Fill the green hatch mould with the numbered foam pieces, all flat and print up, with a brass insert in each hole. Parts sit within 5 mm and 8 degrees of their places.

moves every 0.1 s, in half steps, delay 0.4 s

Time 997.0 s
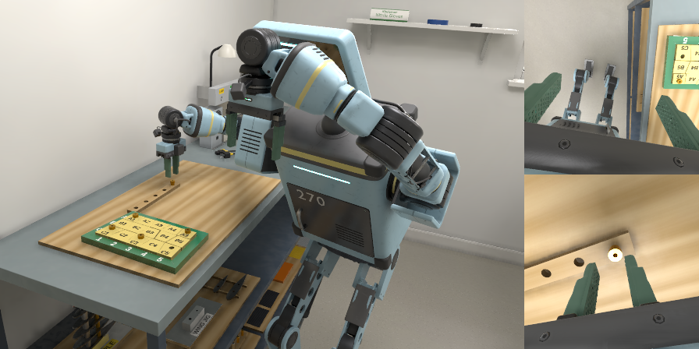C522 R425653619500600500548500588030e491615654 L499575469499600500420499560110e564556446

R500512500
R500522500500500500497
R500526500
R500524500
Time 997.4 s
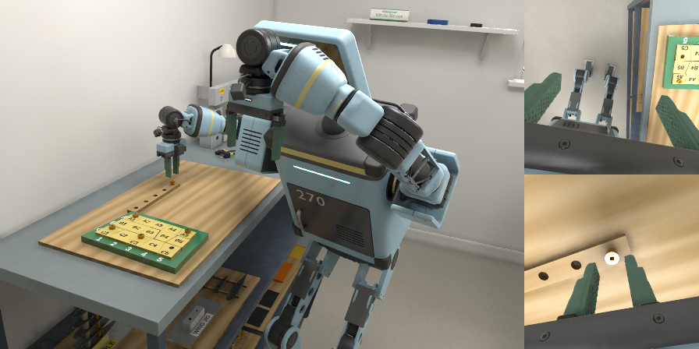C522 R425653619500600500548500588030e491615654 L499575469499600500420499560110e564556446

R500520500500500500497
R500512500
R500506500500500500497
hold
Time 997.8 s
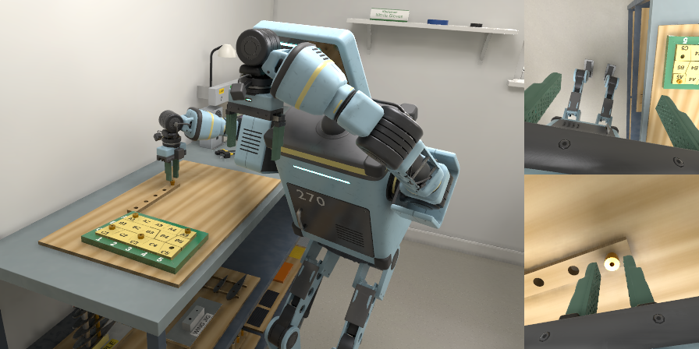C522 R425657619500600500548500588027e492616654 L499575469499600500420499560110e564556446

R500502500500500500497
hold
R500500500500500500497
hold
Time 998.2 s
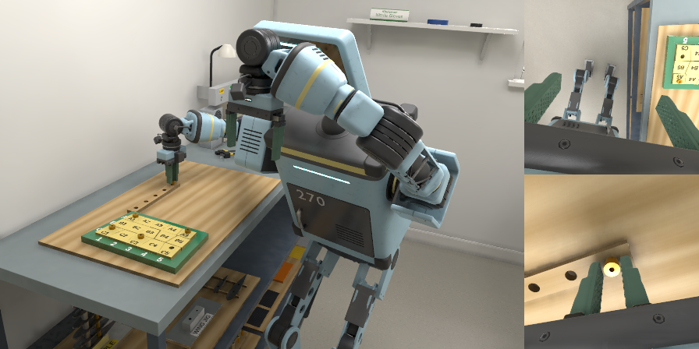C522 R425660619500600500548500588021e492616654 L499575469499600500420499560110e564556446

R500498500500500500497
hold
hold
hold
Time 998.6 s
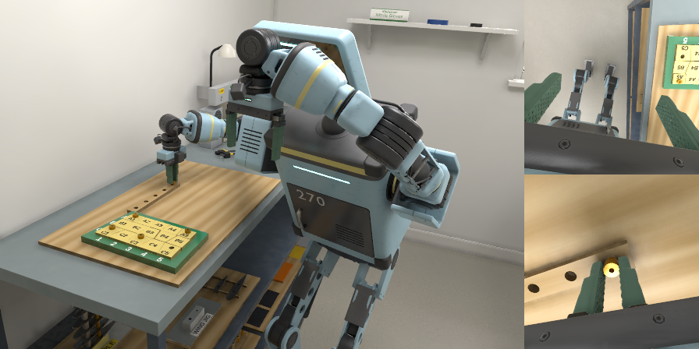C522 R425660619500600500548500587017e492617654 L499575469499600500420499560110e564556446

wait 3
R501488499500500500495
R500474497
R500462497
R502456490
R506460469
R510466444
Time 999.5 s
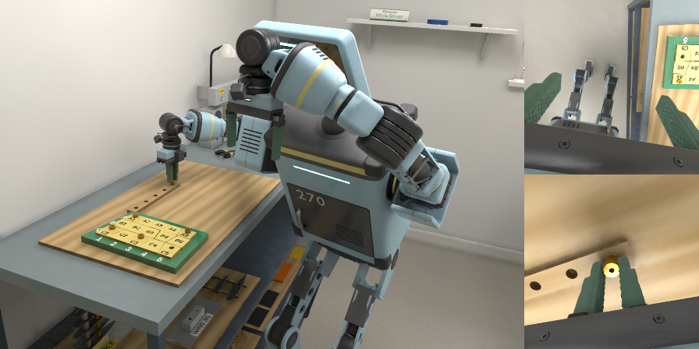C522 R426658619500600500548500587016e492616654 L499575469499600500420499560110e564556446

R516478413
R520490390
R523496376
R524498369
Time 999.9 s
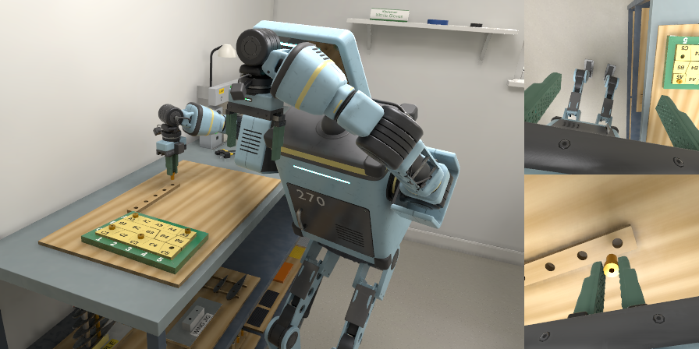C522 R426650615500600500549500587016e490614654 L499575469499600500420499560110e564556446

R524500369
R524500369
R524500369
R524500369
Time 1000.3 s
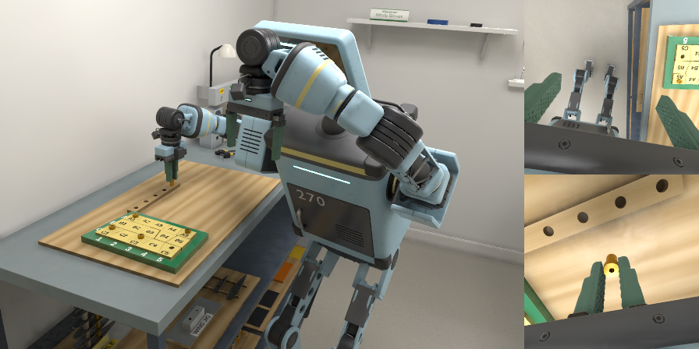C522 R431647590500600501549500587016e477613650 L499575469499600500420499560110e564556446

R523500368500502500500
R523500368
R523500368
R523500368
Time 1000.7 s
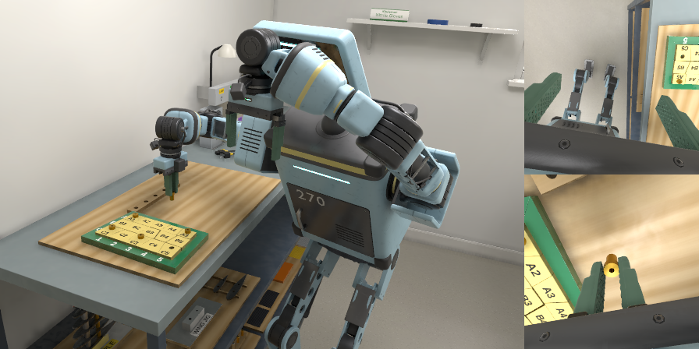C522 R436647562500600500548500587016e456608637 L499575469499600500420499560110e564556446

R524502369
R523504373
R518510392
R512516414
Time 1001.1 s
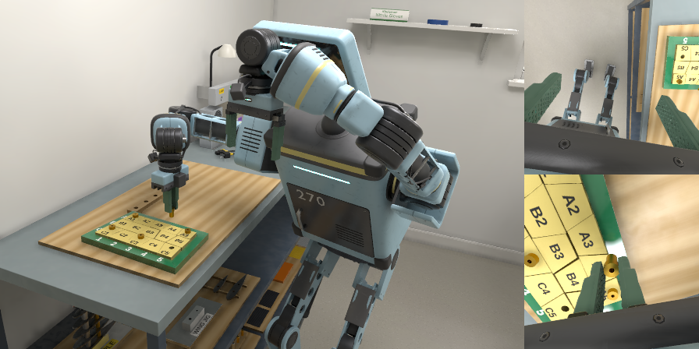C522 R441648534500600501549499587016e435599613 L499575469499600500420499560110e564556446

R507516446
R503512475
R500506489
hold
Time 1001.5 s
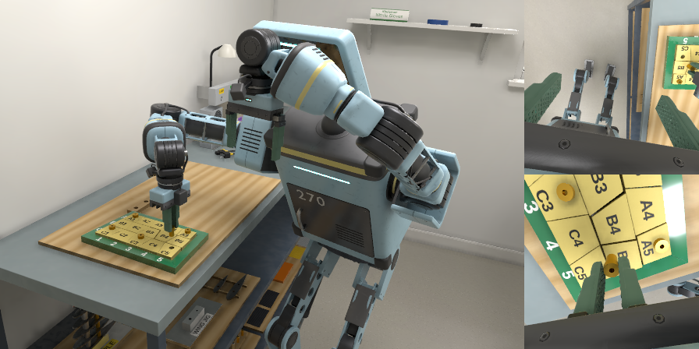C522 R446649509500600501549499587016e427592585 L499575469499600500420499560110e564556446

hold
hold
R500502503
R500506503
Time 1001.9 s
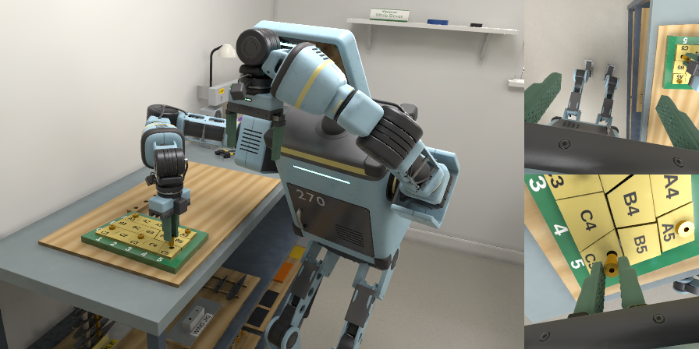C522 R447651503500600500549500587016e426591577 L499575469499600500420499560110e564556446

R500508500
R500510500
R500514500
R500518500
R500520500e500496500
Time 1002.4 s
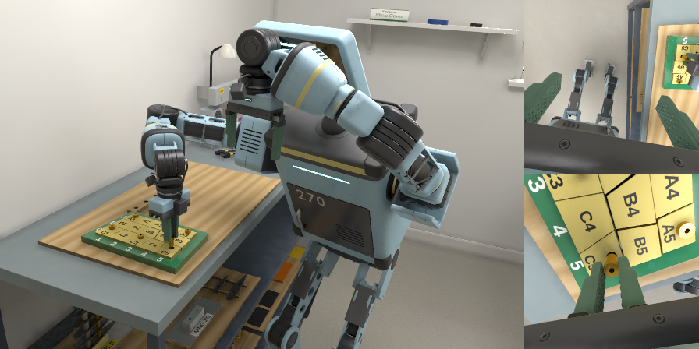C522 R447652503500600500549500587016e426591577 L499575469499600500420499560110e564556446

R500518500e500496497
R500514500e502498496
R500512500
R500504500
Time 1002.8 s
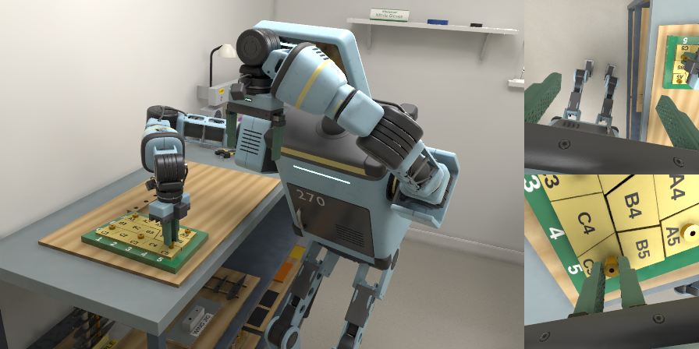C522 R447656503500600500549500587016e426592577 L499575469499600500420499560110e564556446

hold
hold
R500500500500500500510
hold
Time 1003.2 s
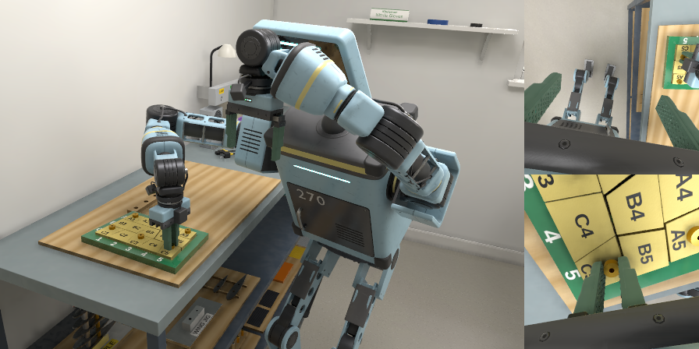C522 R447658503500600500549500587016e426592576 L499575469499600500420499560110e564556446

hold
hold
R500492500
R500478500
R499460501
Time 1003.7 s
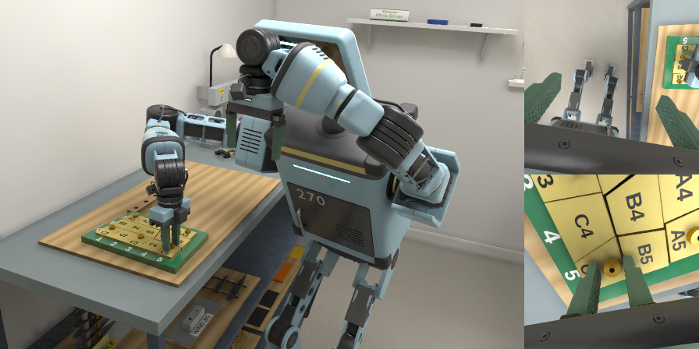C522 R447658503500600500549500587026e426592576 L499575469499600500420499560110e564556446

R498446504
R497436520500500500540
R493432542500500500540
R486432572500500500540
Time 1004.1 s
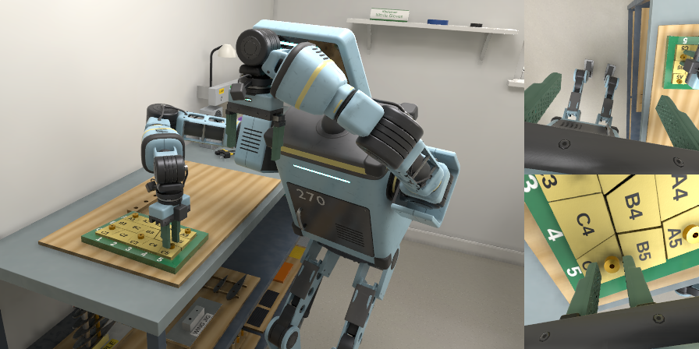C522 R447655503500600500549500587026e426591576 L499575469499600500420499560110e564556446

R478438601500500500540e517518602
R474450621501500499540
R473464631501502499532
R473478631
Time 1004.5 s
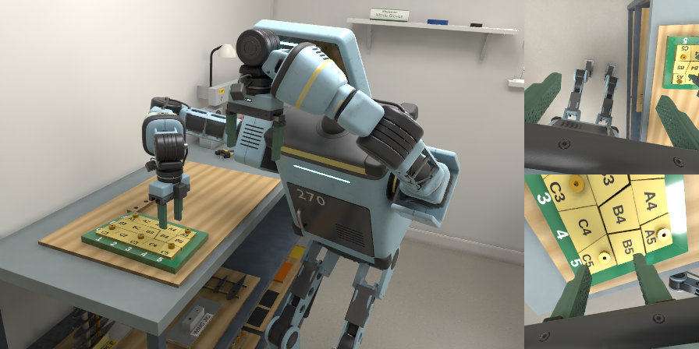C522 R446641510500600500549500587056e427586583 L499575469499600500420499560110e564556446

R473490631
R473498631
R473502628e571564587
R476502617e573544577
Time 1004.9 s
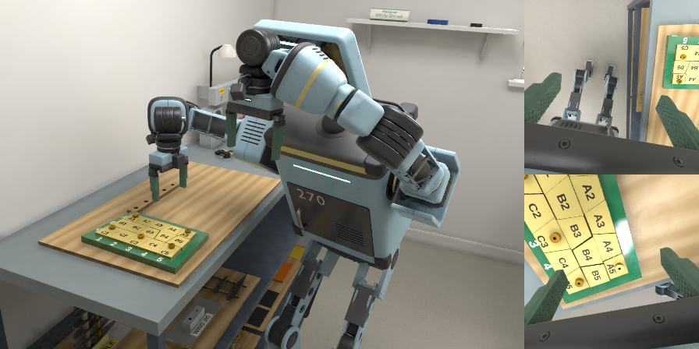C522 R441632532500600499550501587106e433593607 L499575469499600500420499560110e564556446

R481502599e566516561
R484502573e554502548
R490500542e532498528
R495500518
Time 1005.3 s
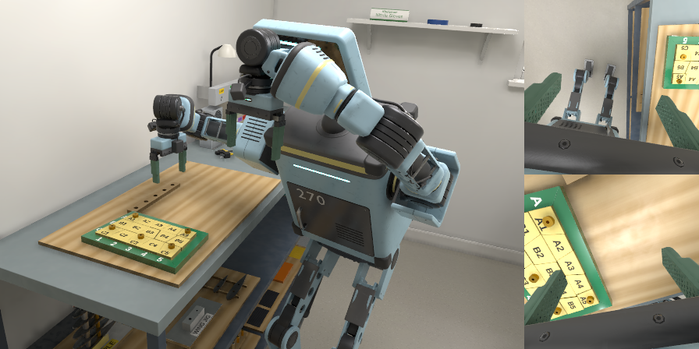C522 R434631563500600499550501587110e447607629 L499575469499600500420499560110e564556446

R497500506
hold
hold
hold
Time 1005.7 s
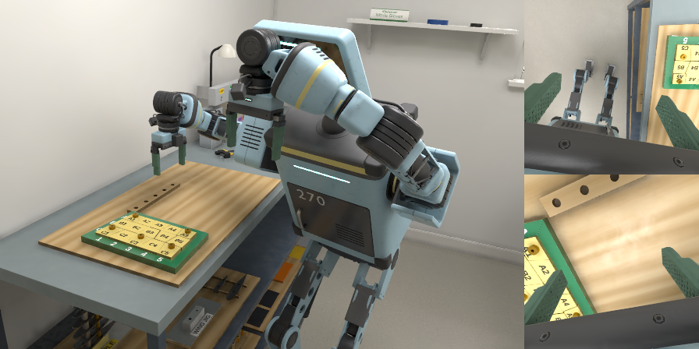C522 R432631577500600500550500587110e459609640 L499575469499600500420499560110e564556446

hold
hold
hold
hold
